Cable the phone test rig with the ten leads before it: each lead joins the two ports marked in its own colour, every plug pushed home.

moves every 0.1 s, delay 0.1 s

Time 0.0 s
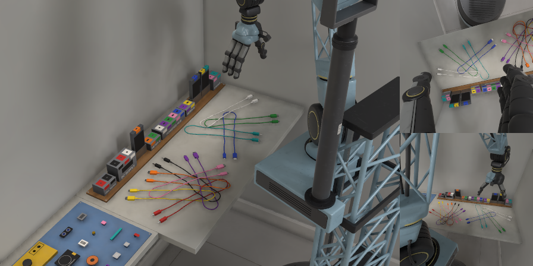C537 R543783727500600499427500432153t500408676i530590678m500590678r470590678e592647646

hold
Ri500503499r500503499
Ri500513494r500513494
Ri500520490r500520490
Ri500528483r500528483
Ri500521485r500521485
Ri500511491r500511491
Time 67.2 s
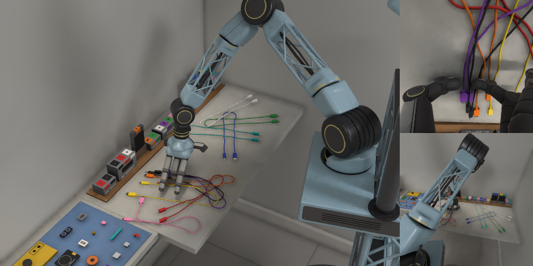C537 R477867657493599486474485405022t500477657i530624657m500522660r470622659e551706684

R500502499
Rt500500502m500498500
R500502499t500504501m500495500
Rm500495500
R500502499m500495500
Rt500503501m500495500
Rm500495500
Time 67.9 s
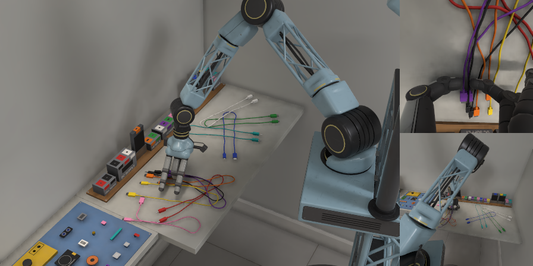C537 R477867657493599486474485405011t500481658i530624657m500515660r470622659e551706684

Rt500503500m500495500
Rt500504500m500495500
Rt500504500m500495500
Rm500495500
Rt500504500m500494499
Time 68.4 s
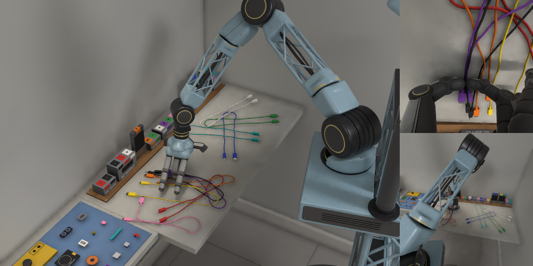C537 R477867657493599486475485405001t500485658i530624657m500509661r470622659e551706684

Rt500504500m500494499
Rt500505500m500499499
Rt500502499i500499501m500495498r500502498
Rt500504497i500495505m500491495r500499501
Rt500506496i500493506m500486492r500495504
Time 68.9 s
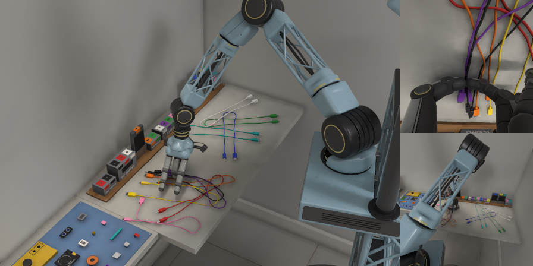C537 R477867657493599486475485405000t500487658i530623658m500508661r470621660e551706684

R501501500t500507496i500493506r500492506
R501499500i500492506r500491507
R501496500i500492506r500492506
R502492501i500492506m500487492r500492505
R504489503500501500500i500492505
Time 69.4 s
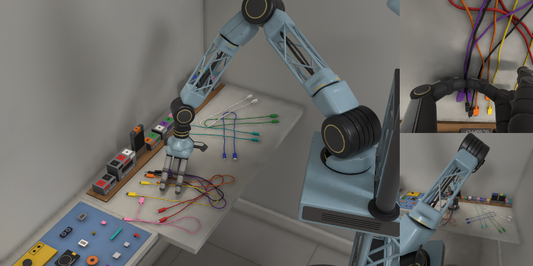C537 R477866657493599486475484405000t500487658i530611668m500507661r470609669e552705684

R509487507500505500500i500493505r500495503
R514485511500511500500i500495503r500494504
R517488513500522500500t500507496i500496502r500493504
R518493512500532500500i500500499r500496502
R516498510500537500500i500498501r500499500
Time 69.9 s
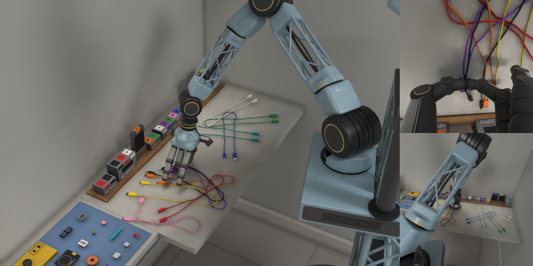C537 R484860663489599489447485417000t500487658i530603673m500507661r470600674e557695680

R515500508500538500500i500496502r500499500
R515501507500538500500i500494503r500498501
R516502506500538500500i500496502r500496501
R517503507500537500500i500497501r500497501
R520506507500534500500i500497501r500497501
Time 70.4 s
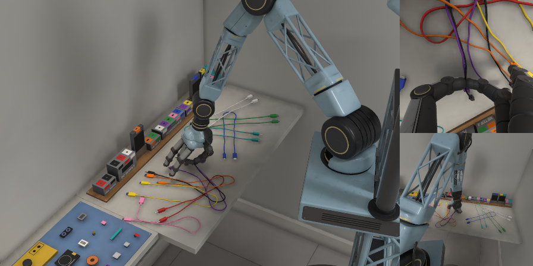C537 R492860667484599498406484470000t500487658i530598675m500507661r470596675e548684663

R521509506500523500500i500497501r500498501
R519511505500511500500i500498501
R514511503
R507509501501501499500
R502505499i500499500
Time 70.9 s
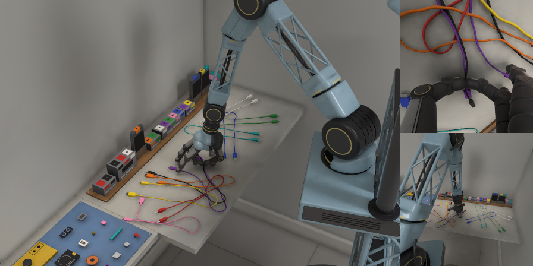C537 R500865670484599502402484492000t500487658i530595676m500507661r470595676e543685658

hold
hold
hold
hold
hold
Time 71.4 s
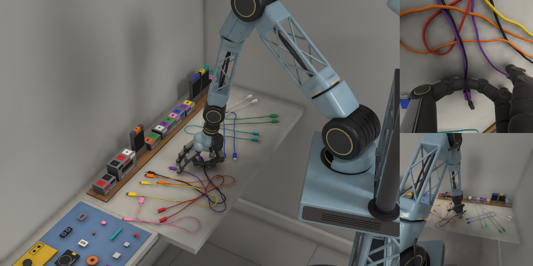C537 R500866669485599503402485492000t500487658i530594676m500507661r470595676e542685657

hold
R500501500
R500503500i500501500
Rt500502497i500508496m500494495r500508496
Rt500495499i500520489m500506498r500517491
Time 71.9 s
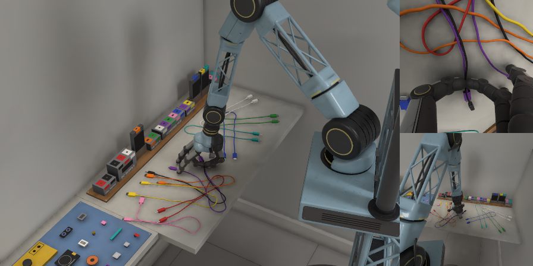C537 R500867669485599503402485492000t500487658i530596675m500507660r470596676e541686658

Rt500490500i500522487m500514499r500522487
Rt500489501i500520487m500515500r500519487
Ri500513490m500511501r500514489
Rm500504501r500509493
hold
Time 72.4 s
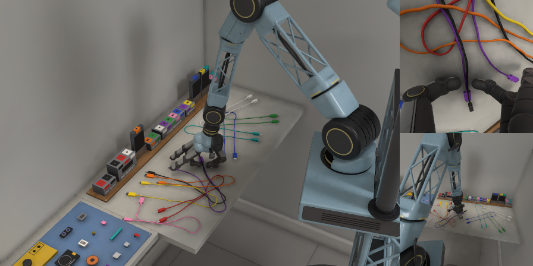C537 R500867669485599503402485492022t500477657i530623658m500522660r470623658e541686658

hold
Rt500500501
hold
Rr500502498
hold
R500499500t500499500m500501500
R500495500
R500489500
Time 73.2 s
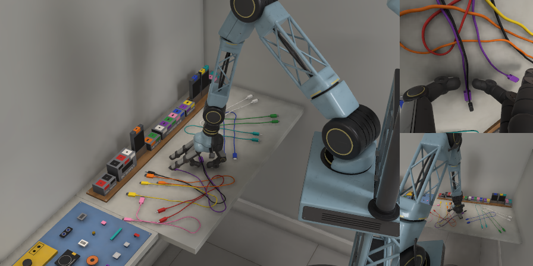C537 R500866669485599503401485492023t500476658i530624657m500522660r470623659e542685657

R500482500r500503497
R501478499500499500500t500502500m500498500r500502498
R503478496500495500500t500502499m500497499
R505481491500490499500t500509496i500498502m500486493r500499500
R508483486500480498500t500503500i500500499m500498500r500503497
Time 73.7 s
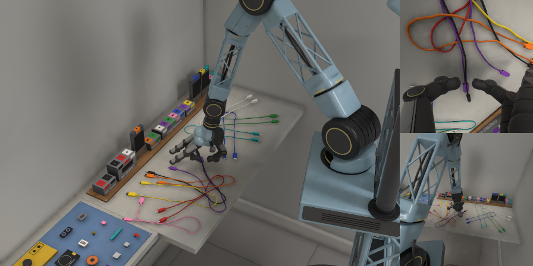C537 R501856668484599502402485487020t500477658i530624657m500520660r470622660e550677656

R509485481501470497500t500505498i500499501m500493497r500502498
R511488480501465497500t500510496i500497503m500485493r500501499
R511491479500464497500t500499501i500504496m500503502r500503497
R511493480499464498500i500503497r500503497
R511494480499465498500t500494503r500503497
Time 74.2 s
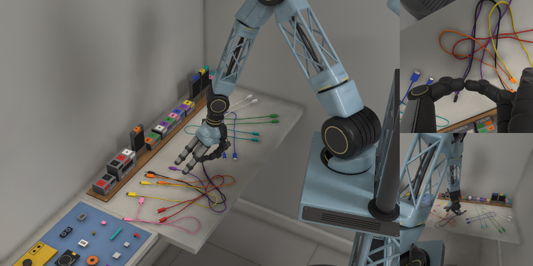C537 R506850658490599496424489436003t500484656i530622659m500510656r470618663e562674662

R511496479499465499500m500505502e522507524
R510498479498464500500i500501499e521510526
R511500480497464500500e518513526
R511503480497465500500e514515524
R510510479498467501500e506519522
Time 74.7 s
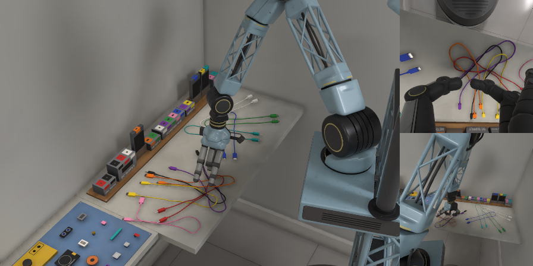C537 R512848647495599488479487403016t500479658i530625657m500518660r470616665e571679674

R509516480497471501500e498521520
R506519486498482501500e491519514
R503518493499493500500e488513506
R502511498
R500504499500500500500
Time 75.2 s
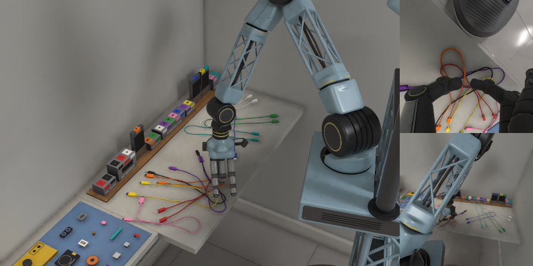C537 R516856640499599484514484402016t500479658i530625657m500518660r470616665e567687679

Rr500506495
R500499500
Rr500505496
Rr500505496
Rr500505496
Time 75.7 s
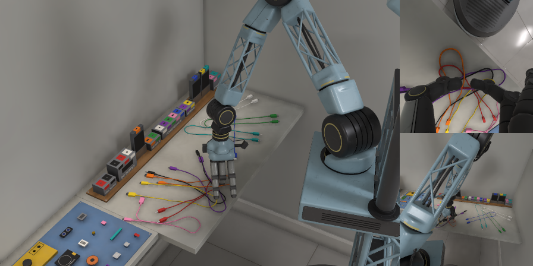C537 R516856640499599484513485402016t500479658i530625657m500518660r470619662e567687679

Rr500505496
hold
hold
R504504501500498500500r500502498
R509508502500496500500
R511510502500495500500
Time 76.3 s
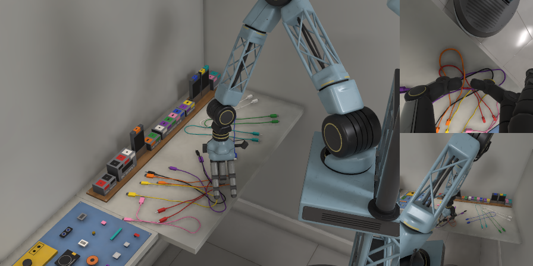C537 R517858640499599484515485402016t500479658i530625657m500518660r470623659e567688680

R511510502500495500500
R510510502500495500500
R508510502500496500500
R505510501
R502509500500499500500
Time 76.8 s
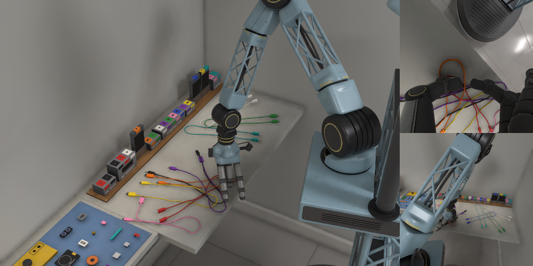C537 R521862641500599484523484404016t500479658i530625657m500518660r470623659e566690681

R500507500
R500506501
R500506500
R500505500
R500504499
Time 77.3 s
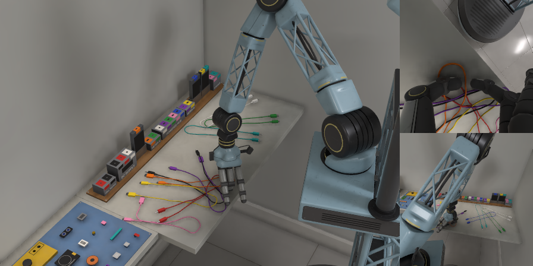C537 R522866641500599484524485404015t500480657i530625657m500518660r470623659e562692681

R500505499
Rt500499502
hold
hold
Rt500498503
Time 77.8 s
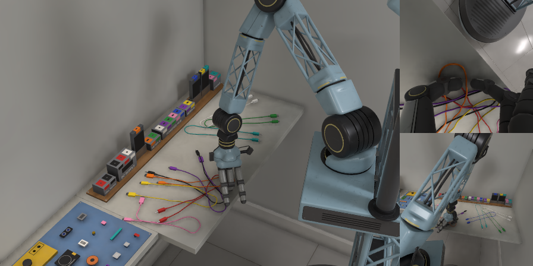C537 R522867642500599485524486404015t500480656i530625657m500518660r470623659e561692680

hold
Rt500498504
Rt500497504
hold
Rt500497504
R500503498
R500501498t500499502m500499500r500502498
Rt500504501m500495500
Rt500505500
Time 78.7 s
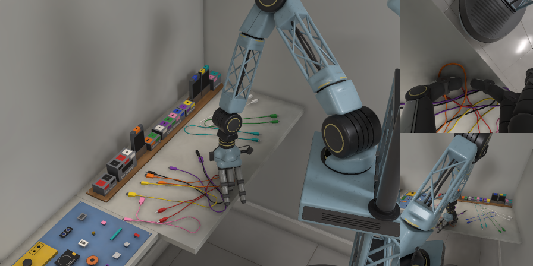C537 R522866642500599485523485404014t500480658i530625657m500517660r470622659e562692680

Rt500500499m500495500
Rt500498500m500495500
Rm500495500
Rm500495500
Rm500495500
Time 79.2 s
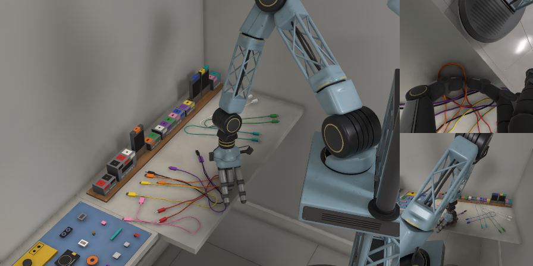C537 R522866641500599485524485404005t500481657i530625657m500509660r470622659e562692680

Rm500495500
Rm500495500
R500501500t500502500i500499501m500498498r500502498
R500499500t500506498i500495505m500493495r500499500
R500496500t500511496i500493506m500488491r500496503
